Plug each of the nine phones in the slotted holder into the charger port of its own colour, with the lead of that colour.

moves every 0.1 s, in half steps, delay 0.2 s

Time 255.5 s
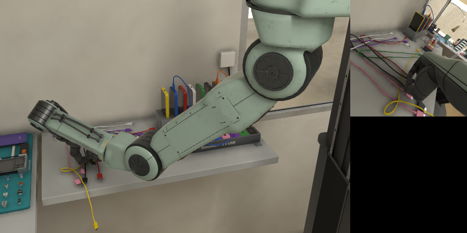C528 R430686517494599511586500551000t522548628i525562631m508555575r486552566e484636450

R496452526500482500500
R495438539500478500500
R492428551500476500500
R490424563500474500500
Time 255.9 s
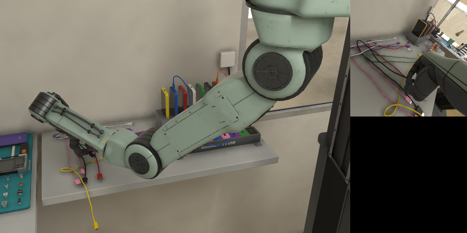C528 R429680521493599510581500558000t522548628i525562631m508554575r486552567e484635452

R490422571500474500500
R495428581500474500500t502516491i503485490
R499438585501472501500t502514492i503486491
R507448589503468500500t503517490i504484489
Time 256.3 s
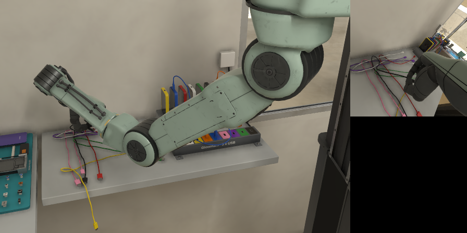C528 R427663534491599508568500573000t522548628i525562631m508554575r486552567e483630459

R514458593501464499500t503520487i504481486
R527476591501462499500t504523485i505479484
R539494583503460497500t505525483i506476482
R551512572504458493500t505528480i506474479
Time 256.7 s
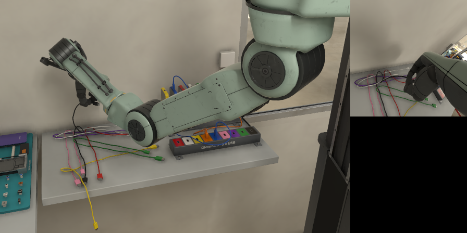C528 R428651554491599505548500588000t522549628i525562631m508554575r486552567e484623470

R563528561504460490500t506529479i507473478
R571550547503464487500
R572564537505468486500
R571574528505472483500
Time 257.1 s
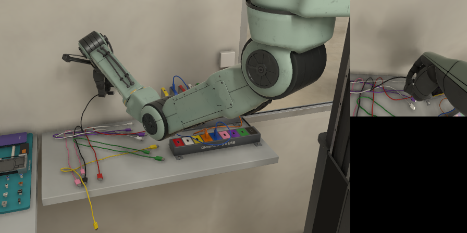C528 R439652570495600504519497598000t523549628i525562631m508554575r486552567e494625477

R568578523505476483500
R562584518506482484500
R555584514506486484500
R545576510503490487500
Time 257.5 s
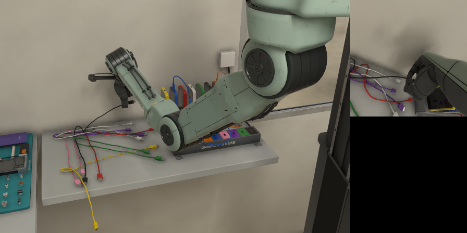C528 R455668578507600507496493600000t522549628i525562631m508554575r486552567e505634476

R534566506502494489500
R526550504502496491500
R516536503t505526481i506475480
R510522501501498499500t504523484i505478483m500501499r500501500
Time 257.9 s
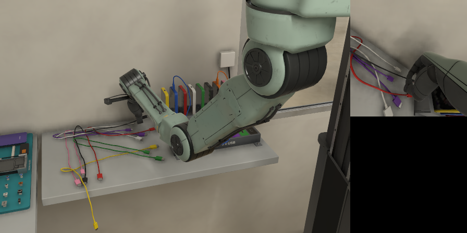C528 R466685580517598510487492599000t523549628i525562631m508554575r486552567e511639473

R504510498t503519488i504481487m500501498r500501498
R501504499t502516491i503485490
Rt502514492i503486491r500500499
Rm500500501r500500501
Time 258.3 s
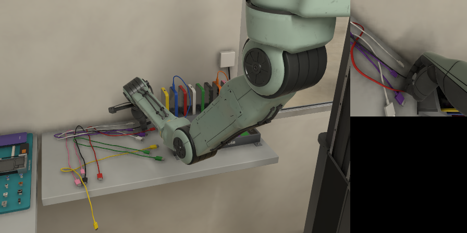C528 R469690581519598511485491598000t523549628i525562631m508555574r486552566e512641472

hold
hold
Rm500499501r500499501
Rt502509494i502492494m500500502r500498503
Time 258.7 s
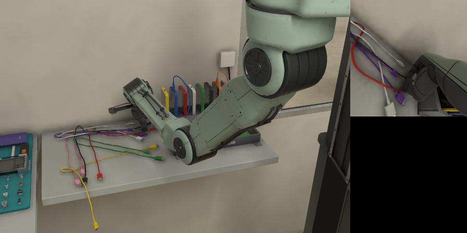C528 R469691581519598512485491598000t522549629i525562631m508555575r486552566e512641472

Rt500498498i500503498m500498508r500496508
Rt500491500i499511499m500499510r500498507
R501498499t500491500i498512500m500500509r501497508
R501494499t500491501i498510501m500500507r500500507
R501488496499504501500t500496501i499503501m500499505
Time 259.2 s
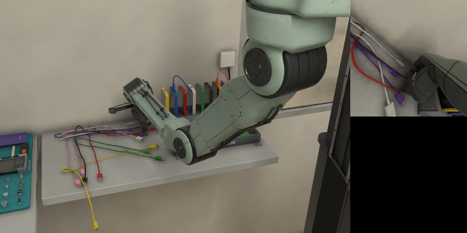C528 R469691581519598512485491598000t522546628i525566629m508553582r486549573e512641472

R500480492500508503500t500499500m500500502
R502474483500516508500m499500502
R504472471499526513500t500501500
R506468460499536516500m500500501
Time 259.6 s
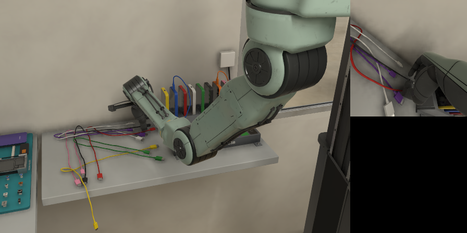C528 R469688580518598511488491599006t522538629i524575631m508552589r486549580e512641472

R507470450498544520500
R508474443499550523500
R508482440499554523500
R508492446497548521500
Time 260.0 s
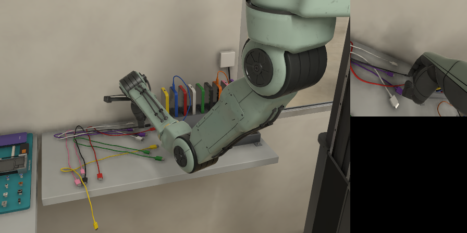C528 R469681571507599508515491598006t522539629i524574631m508553590r486549580e513645467

R506504454498538517500
R505510467498528511500
R503514479496518507500
R501512490497510503500
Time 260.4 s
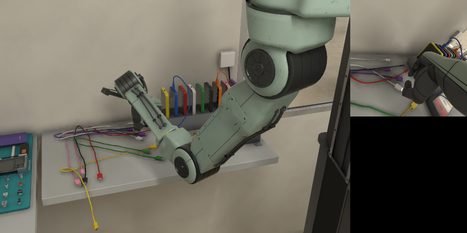C528 R470679560493599508549497587005t522539629i524574631m508553590r486549580e513648461

R501512496
R500506497500500500500
R500502500
hold
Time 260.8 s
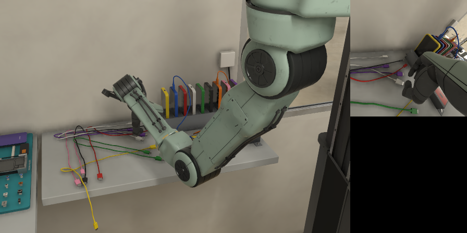C528 R471682556490599507557500582005t522539629i524574631m508553590r486549580e513649460

hold
hold
R492504503
R483510507
R472518513500502500500
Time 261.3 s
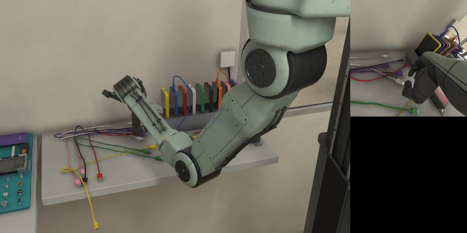C528 R471682556490599507557500582005t522539629i524574631m508553590r486549580e513649460

R463522518
R466526518
R475526513
R488518505
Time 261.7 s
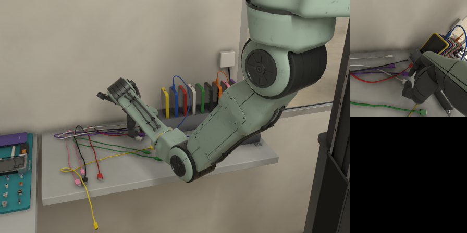C528 R465686559490599507558500582005t522539629i524574631m508553590r486549580e510646463

R497512500
R498514496
R498516493
R498516493
